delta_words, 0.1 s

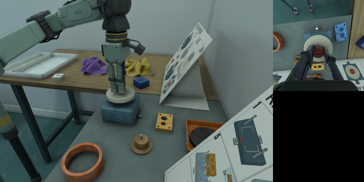R -59 259 496, 0 100 0, 33 0 95, 32. Base. Camera 1185, -1 50 87, 100 1 0

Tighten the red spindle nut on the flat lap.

R cw 2 close 9 B500500500
